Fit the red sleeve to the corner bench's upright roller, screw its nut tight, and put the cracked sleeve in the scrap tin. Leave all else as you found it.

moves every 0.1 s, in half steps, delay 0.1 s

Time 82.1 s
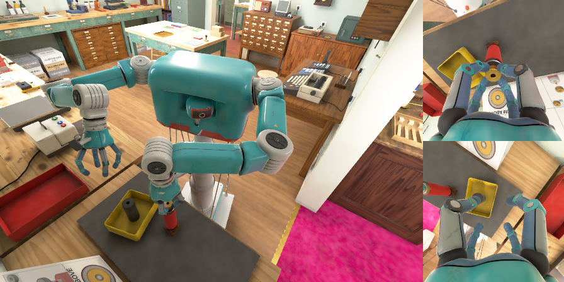C542 R423620347499592462432527568062t500462623i537500623m500538624r462500623e369592411 L475637328500600500599500487022t500517623i518500623m500482623r483500623e545591343

hold
hold
L501498503499546502500
L499498502499592502500e502506501
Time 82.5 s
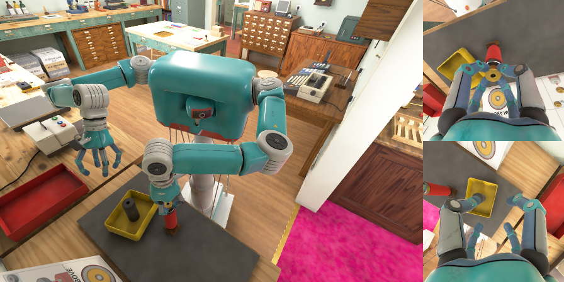C542 R423620347499592462432527568062t500462623i537500623m500538624r462500623e369592411 L474637328500600500597500474022t500517623i518500623m500482623r483500623e545591343

L499498502499608502500
L500498500499608502500
L502498501499610502500
L501498503499610502500
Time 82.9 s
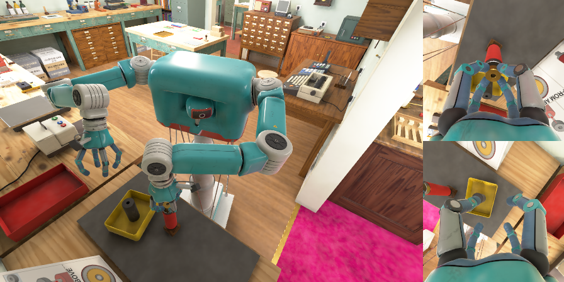C542 R423620347499592462432527568062t500462623i537500623m500538624r462500623e369592411 L474637328500600500556500417022t500517623i518500623m500482623r483500623e544592343

L501498503498610503500
L501498503499610504500
L502498501499612502500
L500498500499610502500
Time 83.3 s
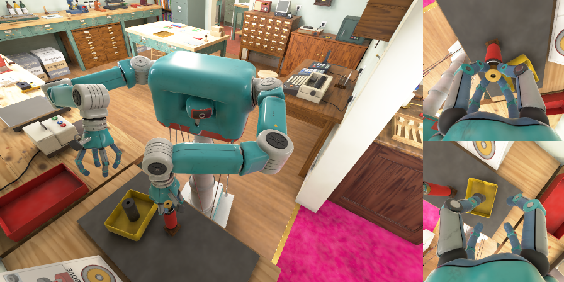C542 R423620347499592462432527568062t500462623i537500623m500538624r462500623e369592411 L474637328500600500466500406022t500517623i518500623m500482623r483500623e545590343

L499498502499610502500
L501498503498610503500
L501498503498610503500t500489494i484500492m501515492r515500492
L501498503499610502500m501515492
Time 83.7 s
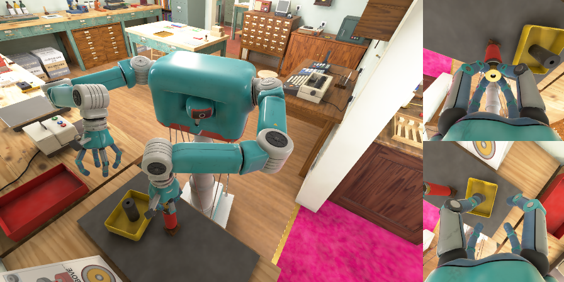C542 R423620347499592462432527568062t500462623i537500623m500538624r462500623e369592411 L474637328500600500408500461022t500517623i518500623m500482623r483500623e545590343

L501496503499610502500t500488494m501516492r516500492
L501496503501610503500m501516492
L502496501501610503500m501516492
L502496501499610502500m501516493
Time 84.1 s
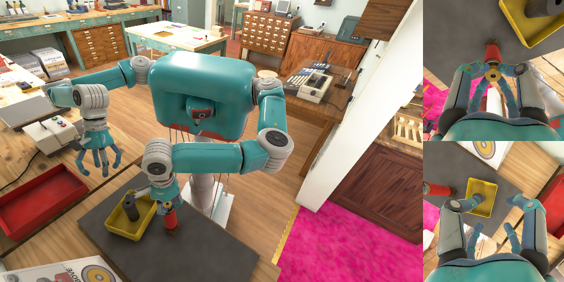C542 R423620347499592462432527568062t500462623i537500623m500538624r462500623e369592411 L474637328500600500409500542022t500518623i518500623m500482622r483500623e545589343

L501496503498610503500
L501496503498610503500
L502498501499610502500
L502496501499610502500
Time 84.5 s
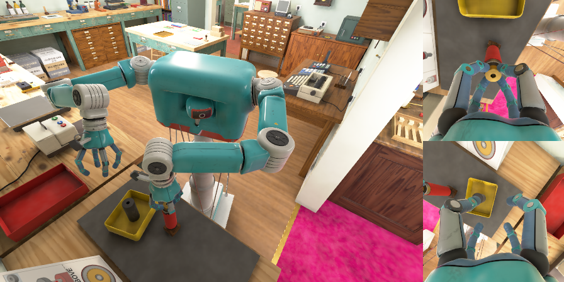C542 R423620347499592462432527568062t500462623i537500623m500538624r462500623e369592411 L474637328500600500469500595022t500518623i518500623m500482623r483500623e545589343

L501496503501610503500
L501498503501610503500
L502496501499612502500
L502496501499612502500t500490496i486500494m501513494r513500494
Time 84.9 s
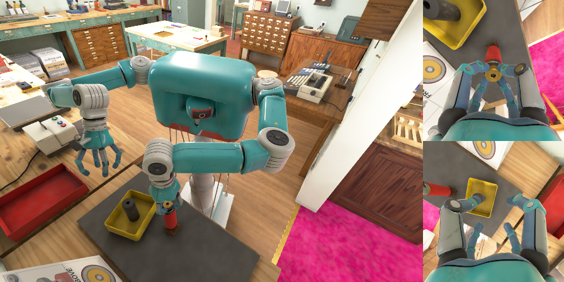C542 R423620347499592462432527568062t500462623i537500623m500538624r462500623e369592411 L474637328500600500550500587022t500518623i518500623m500482623r483500623e545588343

L502498501499610502500m501513494
L502498501499602502500t500489495i485500493m501514493r514500493
L501496503499564502500t500490495i486500494m501513494r513500494
Lm501513494
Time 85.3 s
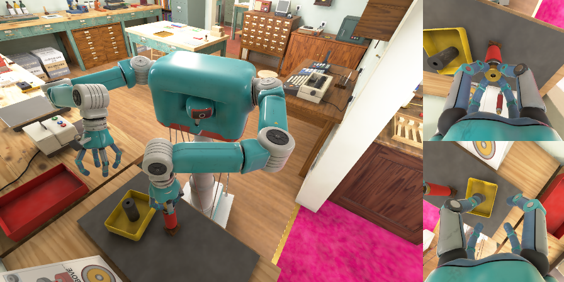C542 R423620347499592462432527568062t500462623i537500623m500538624r462500623e369592411 L474637328500600500594500535022t500518623i518500623m500482623r483500623e545588343

Lm501513494
L502498501500500500500
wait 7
L501498503500498500500t500495498i493500497m501507497r507500497
L501498503500494500500t500499500i499500500m500501500r501500500
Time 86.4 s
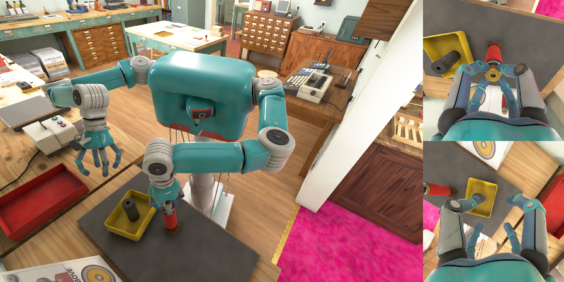C542 R423620347499592462432527568062t500462623i537500623m500538624r462500623e369592411 L474637328500600500594500534022t500518623i519500623m500482623r483500623e545588343

L501498503500488500500t500502500i501500500m500499500r499500500
L502500501500478500500t500503500i503500500m500497500r497500500
L502500501501444498500t500504500i504500500m500496500r496500500
L501498503501410498500t500504500i505500500m500495500r495500500
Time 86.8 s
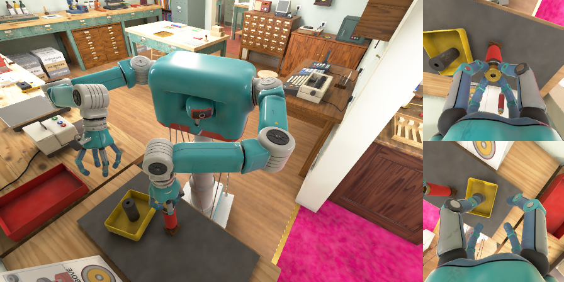C542 R423620347499592462432527568062t500462623i537500623m500538624r462500623e369592411 L475638328500600500588500548027t500520623i521500623m500480623r481500623e545589343

L499494502501394498500i503500500
L501496503501392498500m500498500e496506499
L501496503501392498500
L502498501501392498500
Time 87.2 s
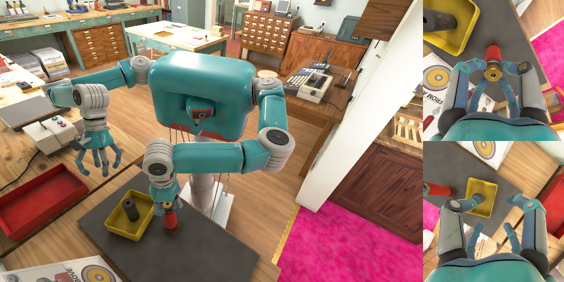C542 R423620347499592462432527568062t500462623i537500623m500538624r462500623e369592411 L474638328500600500528500596035t500524624i525500624m500476623r476500623e545589343

L500496500501392498500
L502496501501390498500
L501496503499390497500
L501498503502392497500
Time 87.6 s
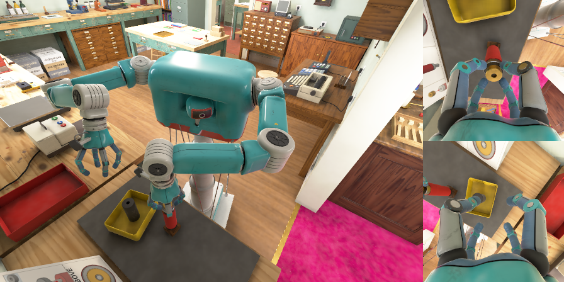C542 R423620347499592462432527568062t500462623i537500623m500538624r462500623e369592411 L475638328499600500449500586035t500524624i525500624m500476623r476500623e545589343

L499498502501392498500
L501496503501392498500e500508500
L501496503501392498500
L501498503501392498500
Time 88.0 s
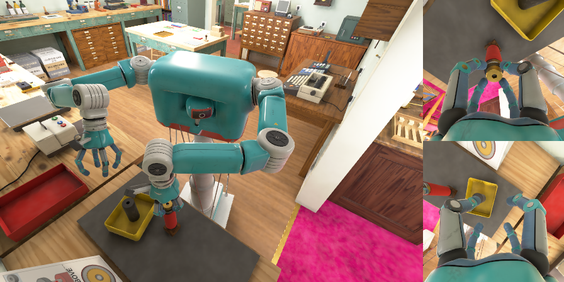C542 R423620347499592462432527568062t500462623i537500623m500538624r462500623e369592411 L474638328500600500405500532035t500524624i525500624m500476623r476500623e545590343

L502498501501392498500
L502498501501392498500
L502496501502392497500
L499496502502392497500
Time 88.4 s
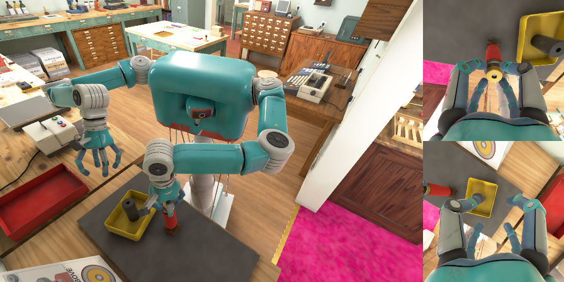C542 R423620347499592462432527568062t500462623i537500623m500538624r462500623e369592411 L475638328499600500417500444035t500524624i525500624m500476623r476500623e545590343

L499496502499392497500
L501498503499392497500
L501498503501392498500e500508500
L502498501501392498500
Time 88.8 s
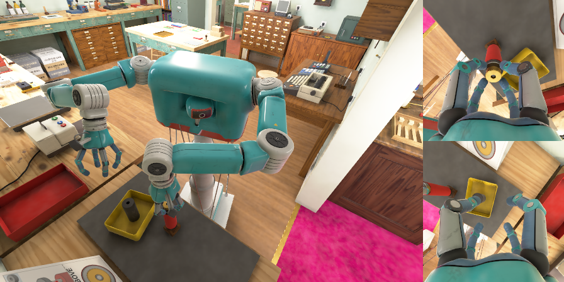C542 R423620347499592462432527568062t500462623i537500623m500538624r462500623e369592411 L474638328500600500474500403035t500524624i525500624m500476623r476500623e545590343

L502496501501392498500
L501496503501392498500
L501498503502392497500
L502498501502392497500
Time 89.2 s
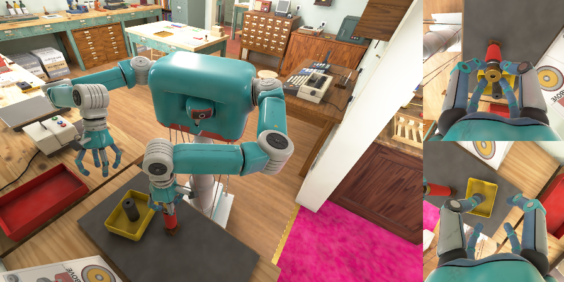C542 R423620347499592462432527568062t500462623i537500623m500538624r462500623e369592410 L474638328499600500561500421035t500524624i525500624m500476623r476500623e545591343

L500496500501392498500e497508501
L501496503501400498500
L499496504501438498500
L501498503500478500500
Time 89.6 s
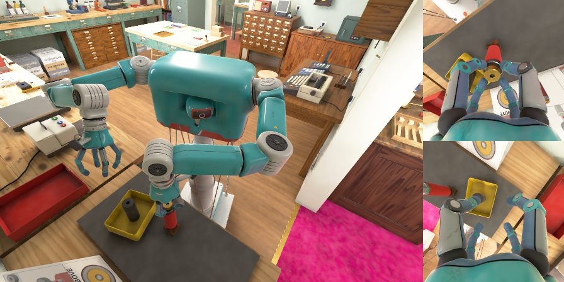C542 R423620347499592462432527568062t500462623i537500623m500538624r462500623e369592411 L474637328500600500599500483035t500524624i525500624m500476623r476500623e545592343

L502498501500496500500
L502498501
Lt500495500i495500500m500504500r504500500
L499496502498502499500t500494500i494500500m500505500r505500500
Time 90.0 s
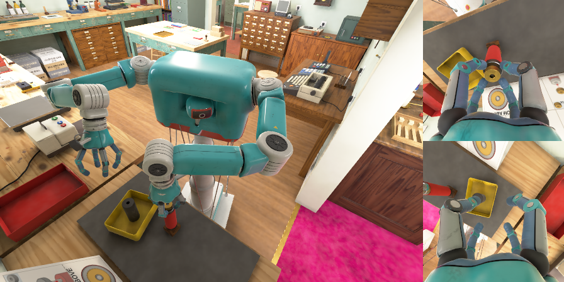C542 R423620347499592462432527568062t500462623i537500623m500538624r462500623e369592411 L474638328500600500599500488035t500524624i525500624m500476623r476500623e545592343

L499496502498506499500t500494500i494500500m500505500r505500500
L501496503500512500500t500494500i494500500m500505500r505500500
L501496503499524502500t500499500i499500500m500506500r505500500
L501498503499558502500i499500499m500501500r503500500
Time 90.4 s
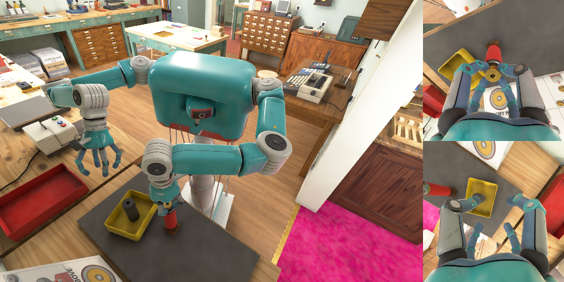C542 R423620347499592462432527568062t500462623i537500623m500538624r462500623e369592411 L474637328500600500598500481024t500518624i520500624m500480624r481500624e544592343

L501498503499590502500t500493496i490500495m500509496r508500496
L502498501499604502500t500487494i482500492m500515492r514500493
L502498501499608502500r514500492
L501496503499610502500i484500493
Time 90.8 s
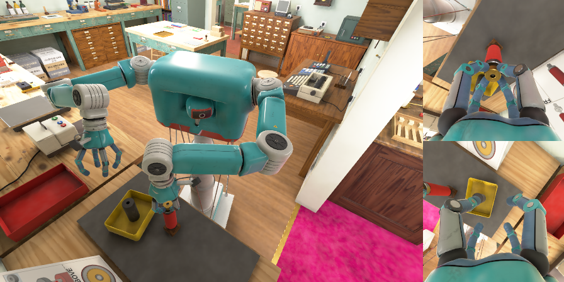C542 R423620347499592462432527568062t500462623i537500623m500538624r462500623e369592411 L474638328500600500573500431022t500517623i519500623m500481623r483500623e545592343

L501496503499608502500
L501496503501608503500
L502496501499608504500
L502496501498608503500
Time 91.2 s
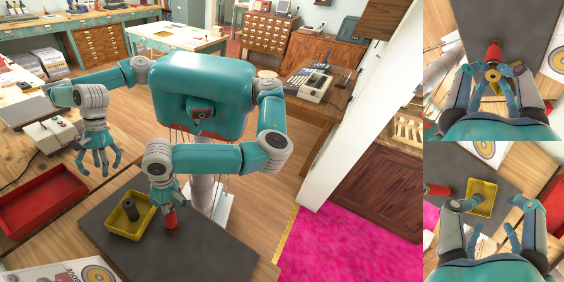C542 R423620347499592462432527568062t500462623i537500623m500538624r462500623e369592411 L474638328500600500489500401022t500517623i518500623m500482623r483500623e545591343

L501496503499608502500
L501496503499608502500
L501496503498610503500
L502496501498608503500
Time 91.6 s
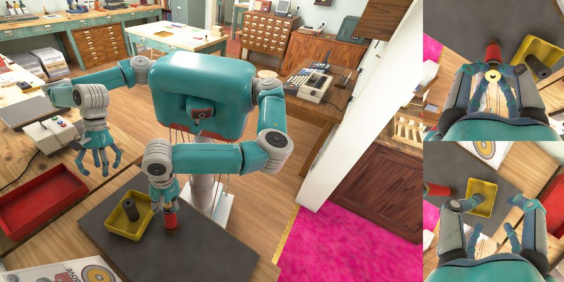C542 R423620347499592462432527568062t500462623i537500623m500538624r462500623e369592411 L474638328500600500420500440022t500517623i518500623m500482623r483500623e545590343

L502496501499608502500
L501496503499608502500
L499496502501608503500
L502496501501608503500
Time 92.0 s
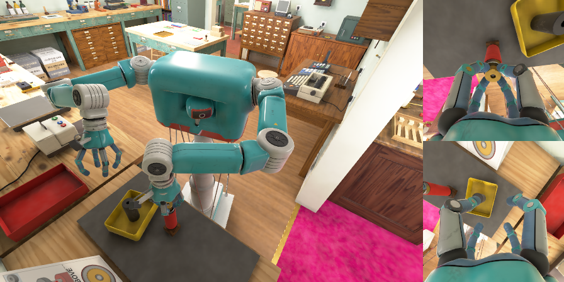C542 R423620347499592462432527568062t500462623i537500623m500538624r462500623e369592411 L474638328500600500401500517022t500517623i518500623m500482623r483500623e545589343

L501496503499608502500
L501496503498608503500
L501496503499608502500
L502496501499610502500
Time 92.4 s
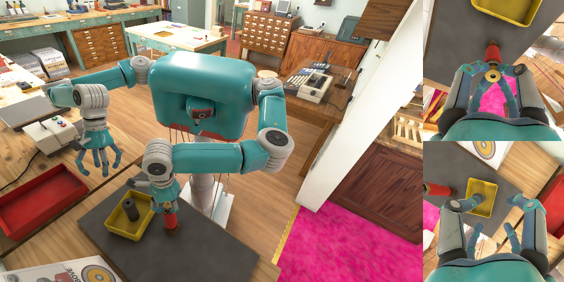C542 R423620347499592462432527568062t500462623i537500623m500538624r462500623e369592411 L474638328500600500444500583022t500517623i518500623m500482623r483500623e545589343

L502496501499610502500
L502496501499608502500
L501496503499608502500
L501496503499608502500
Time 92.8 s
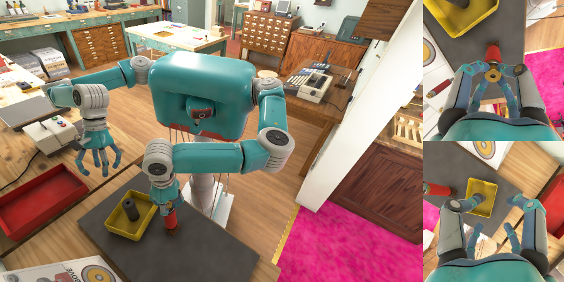C542 R423620347499592462432527568062t500462623i537500623m500538624r462500623e369592411 L474638328500600500523500597022t500517623i518500623m500482623r483500623e545589343

L501496503499608502500
L502496501499608502500
L500496500499600502500
L499496502499562502500
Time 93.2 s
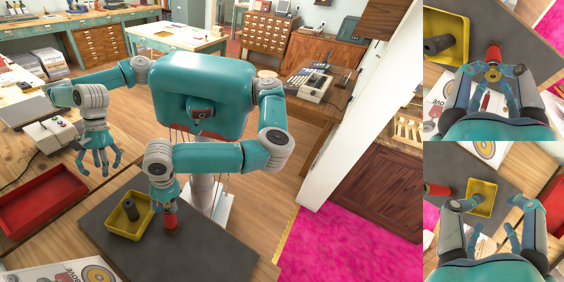C542 R423620347499592462432527568062t500462623i537500623m500538624r462500623e369592411 L474638328500600500586500550022t500517623i518500623m500482623r483500623e545588343

L501496503500522500500
hold
L501496503500500500500
hold
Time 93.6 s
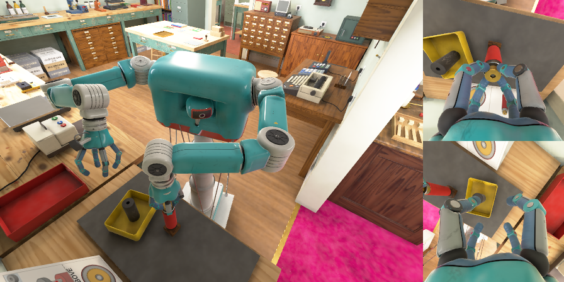C542 R423620347499592462432527568062t500462623i537500623m500538624r462500623e369592411 L474638328500600500594500534022t500517623i518500623m500482623r483500623e545588343

Li485501493r513501494
hold
L501494503
hold
Li485501493r513501494
Li485501493r513501494
Li485501493r513501494
Lt500494498i492501497m500508497r507501497
L501494503500498500500t500499500i499500500m500501500r501500500
L501494503500492500500t500501500i501500500m500499500r499500500
L499496502500484500500t500503500i503500500m500497500r497500500
L499496502500460500500t500504499i503500499m500496499r496500499
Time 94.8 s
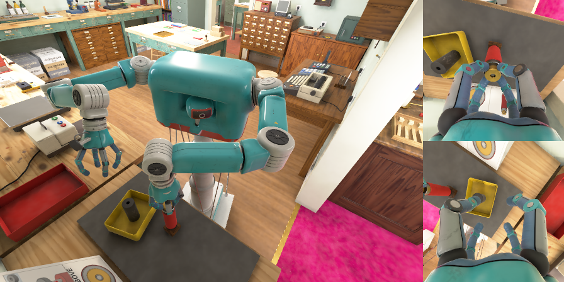C542 R423620347499592462432527568062t500462623i537500623m500538624r462500623e369592411 L474638328500600500593500536025t500518624i520500624m500480624r481500624e545588343

L501498503501424498500t500506499i505500499m500495499r495500499
L502498501501400498500i503500500m500497500r496500500e500510500
L502498501501394498500t500502500i502500500
L501498503501392498500
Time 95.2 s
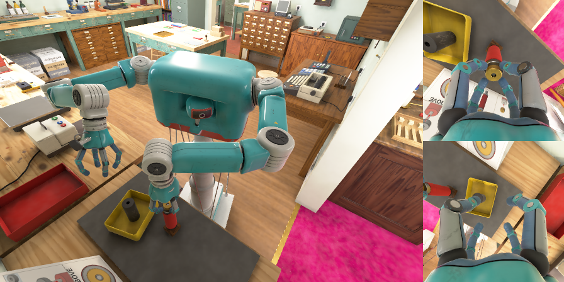C542 R423620347499592462432527568062t500462623i537500623m500538624r462500623e369592411 L474637328500600500564500577035t500524623i524500623m500476623r477500623e545589343

L501496503501392498500
L501496503501392498500
L502498501501392498500
L502498501502392497500
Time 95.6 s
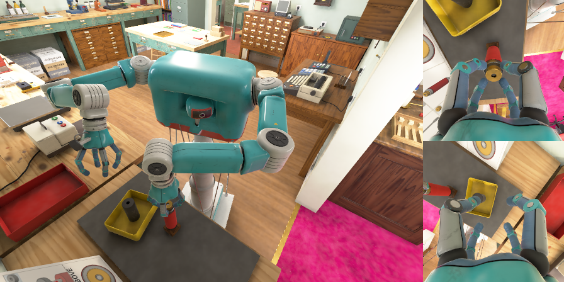C542 R423620347499592462432527568062t500462623i537500623m500538624r462500623e369592411 L474637328499600500478500598035t500524623i524500623m500476623r476500623e545589343

L502498501502392497500
L501496503499394497500
L501496503499392497500
L501496503501390498500
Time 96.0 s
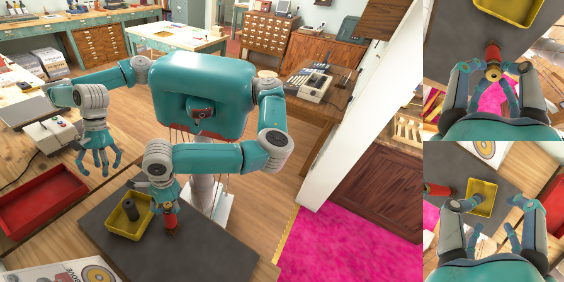C542 R423620347499592462432527568062t500462623i537500623m500538624r462500623e369592411 L474638328500600500414500551035t500524623i524500623m500476623r476500623e545589343

L499498502501392498500
L500498500501392498500e500506500
L501496503501392498500
L501496503501392498500
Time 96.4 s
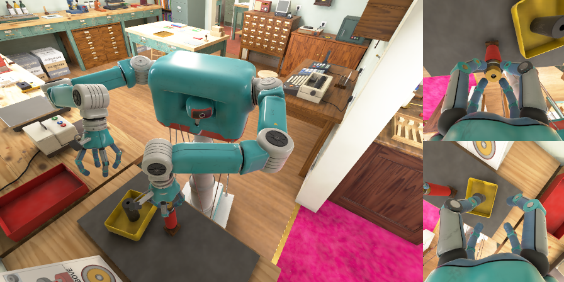C542 R423620347499592462432527568062t500462623i537500623m500538624r462500623e369592411 L474638328500600500402500482035t500524623i524500623m500476623r476500623e545590343

L501496503499392497500
L502498501501392496500
L501498503501392498500e497512501
L501498503501392498500
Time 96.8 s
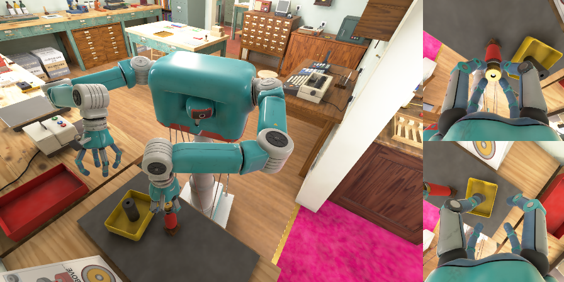C542 R423620347499592462432527568062t500462623i537500623m500538624r462500623e369592411 L474637328500600500455500411035t500524623i524500623m500476623r476500623e545591343

L502498501501392498500
L501496503501392498500
L501496503501392498500
L501498503501392498500
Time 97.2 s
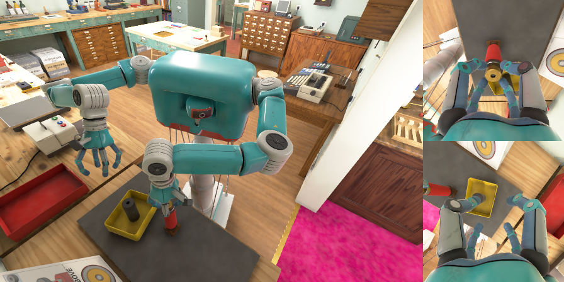C542 R423620347499592462432527568062t500462623i537500623m500538624r462500623e369592411 L474638328500600500524500403035t500524623i524500623m500476623r476500623e545591343

L500498500501392498500
L499496502502392497500
L501496503502392497500
L501496503501416498500
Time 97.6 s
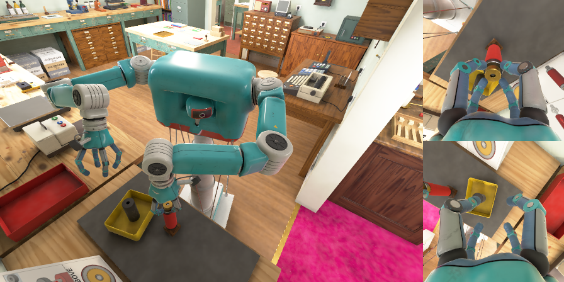C542 R423620347499592462432527568062t500462623i537500623m500538624r462500623e369592411 L474638328500600500592500460035t500524623i524500623m500476623r476500623e544592344

L502498501500460500500
hold
hold
L501496503500500500500
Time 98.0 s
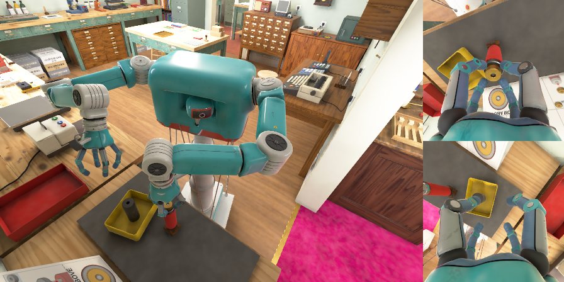C542 R423620347499592462432527568062t500462623i537500623m500538624r462500623e369592411 L474637328500600500599500487035t500524623i524500623m500476623r476500623e544592344

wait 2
L499498502500502500500t500494500i494500500m500506500r505500500
L499498502500506500500
L501498503500512500500t500494500i494500500m500506500r505500500
L502496501499524502500t500494500i494500500m500506500r505500500
L502496501499558502500t500499500i499500500m500504500r505500500
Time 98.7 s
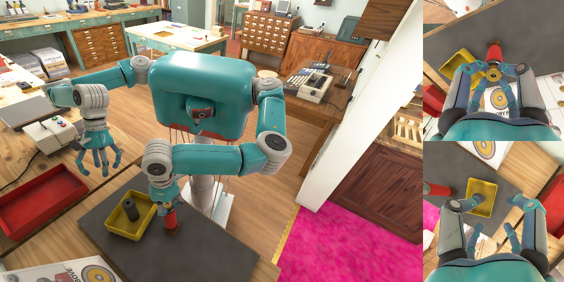C542 R423620347499592462432527568062t500462623i537500623m500538624r462500623e369592411 L474638328500600500598500480025t500519624i519500624m500481624r480500623e544592344

L501498503499590502500t500496498i494500497m500506497r504500498
L501498503499604502500t500491495i487500493m500513493r512500494
L501498503498608503500t500486493i481500490m500518490r517500491
L499496502498608503500t500489495i485500493m500515493r514500493
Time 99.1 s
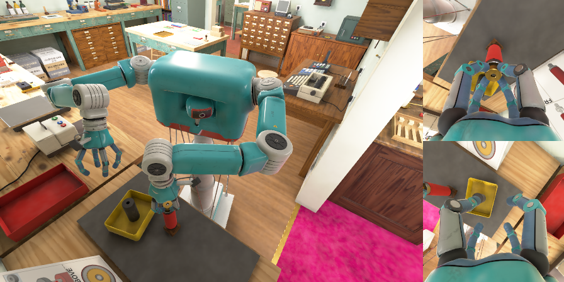C542 R423620347499592462432527568062t500462623i537500623m500538624r462500623e369592411 L474638328500600500572500431023t500518624i518500623m500482624r482500623e544591343

L501496503499608502500
L501496503499608502500
L502496501498608503500
L502496501498608503500
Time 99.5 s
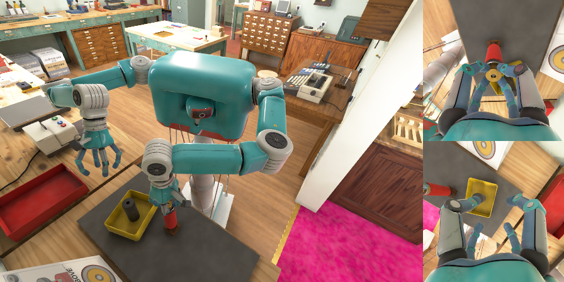C542 R423620347499592462432527568062t500462623i537500623m500538624r462500623e369592411 L474638328500600500499500400022t500518623i518500623m500482623r482500623e544591343

L501496503499610502500
L499496502499608502500
L501496503498608503500
L501496503498610503500
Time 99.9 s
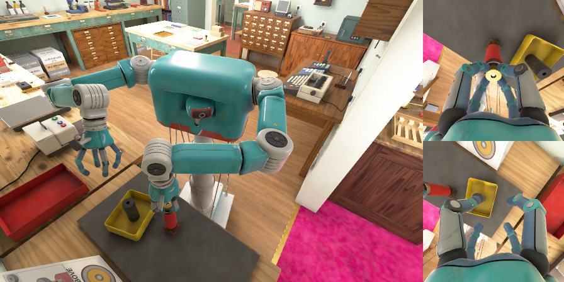C542 R423620347499592462432527568062t500462623i537500623m500538624r462500623e369592411 L474638328500600500420500439022t500518623i518500623m500482623r482500623e545590343

L502496501499610502500
L502496501499608502500
L501496503501608503500
L501496503501608503500
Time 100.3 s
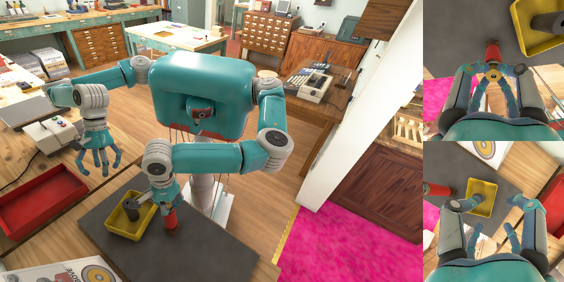C542 R423620347499592462432527568062t500462623i537500623m500538624r462500623e369592411 L474638328500600500401500517022t500518623i518500623m500482623r482500623e545589343

L501496503498608503500
L501496503498608503500
L502496501499608502500
L502496501499608502500
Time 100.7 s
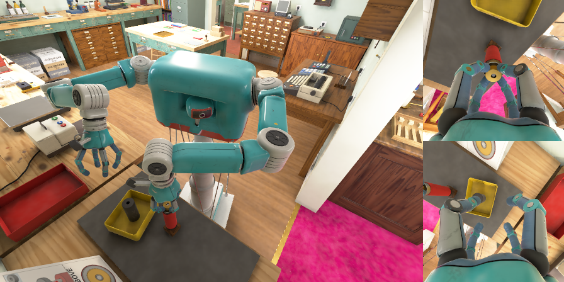C542 R423620347499592462432527568062t500462623i537500623m500538624r462500623e369592411 L474638328500600500445500583022t500518623i518500623m500482623r482500623e545589343

L501496503499608502500
L501496503499608502500
L502496501499608502500
L502496501499610502500
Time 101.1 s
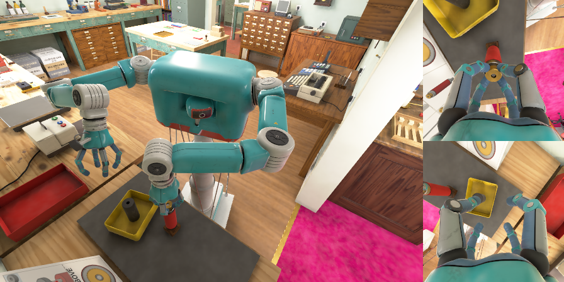C542 R423620347499592462432527568062t500462623i537500623m500538624r462500623e369592411 L474638328500600500523500597022t500518623i518500623m500482623r482500623e545588343

L501496503499608502500
L501496503501608503500
L502496501501602503500
L502496501499564502500
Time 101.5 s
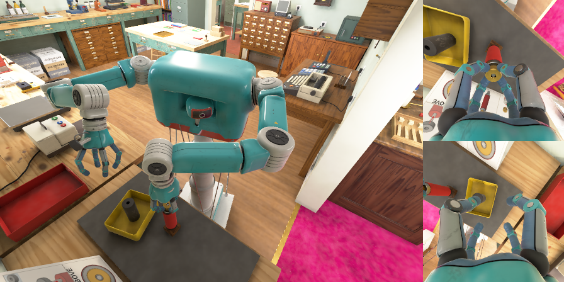C542 R423620347499592462432527568062t500462623i537500623m500538624r462500623e369592411 L474638328500600500586500550022t500518623i518500623m500482623r482500623e545588343

hold
L501496503500504500500
hold
hold
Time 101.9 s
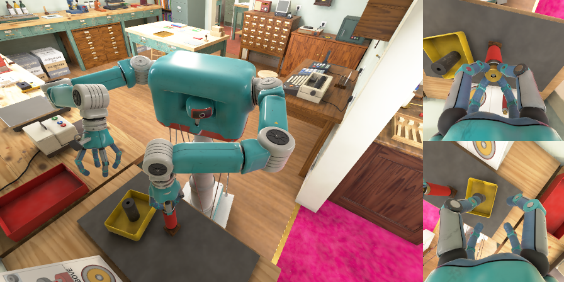C542 R423620347499592462432527568062t500462623i537500623m500538624r462500623e369592411 L474638328500600500594500533022t500518623i518500623m500482623r482500623e545588343

L501496503500498500500t500492496i489500495m500511495r510500495
L501496503500494500500t500497499i496500499m500504499r504500499
L501496503500488500500t500501500i501500500m500499500r499500500
L501496503500476500500t500502500i502500500m500498500r498500500
L500498500501442498500t500503500i503500500m500497500r497500500e497508501
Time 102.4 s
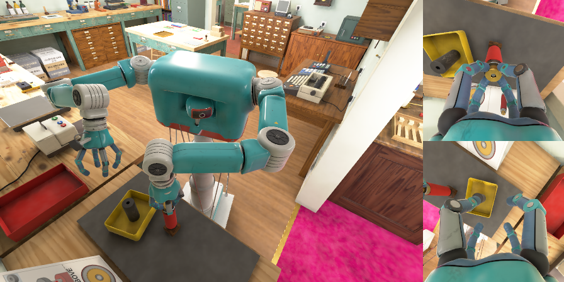C542 R423620347499592462432527568062t500462623i537500623m500538624r462500623e369592411 L474638328499600500592500540025t500519624i519500624m500481624r481500623e545588343

L500498500501410498500t500504500i504500500m500496500r496500500
L501498503499394497500t500504500i504500500m500496500r495500500
L501496503499392497500r497500500
L501496503501392498500
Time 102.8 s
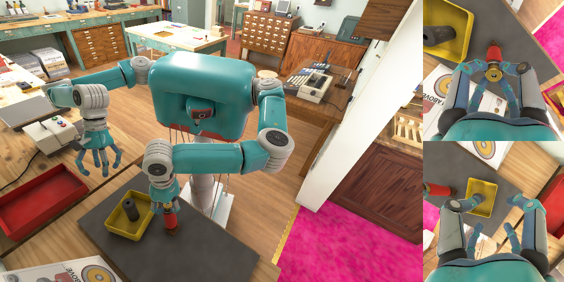C542 R423620347499592462432527568062t500462623i537500623m500538624r462500623e369592411 L474638328500600500556500583032t500523624i523500624m500477624r477500623e545589343

L502496501501392498500
L502496501501392498500
L502498501501392498500
L501498503501392498500
